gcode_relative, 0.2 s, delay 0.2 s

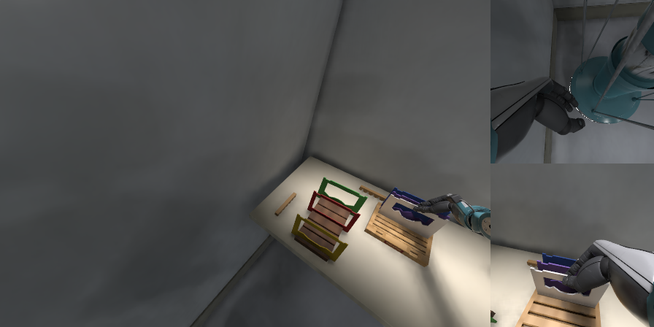R 584 -516 906, 40 39 -83, 72 -69 2, 0, tips 15 38 124, 17 51 126, 6 45 65. L -1 238 612, -60 -28 -75, -80 14 58, 26, tips 15 -26 124, 22 -67 125, 4 -67 125. Base. Camera 134 12 1425, 75 11 -66, 14 -99 0

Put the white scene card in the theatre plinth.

T1 G91 G1 X-0.3 Y-0.3 Z0.1 A0.0 B0.0 C0.0 S0.5
T1 M100 (thumb) -1.6 -8.1 2.9
T1 M100 (index) -1.1 5.9 2.0
T2 G91 G1 X0.0 Y0.0 Z0.0 A0.0 B0.0 C0.0 S25.6
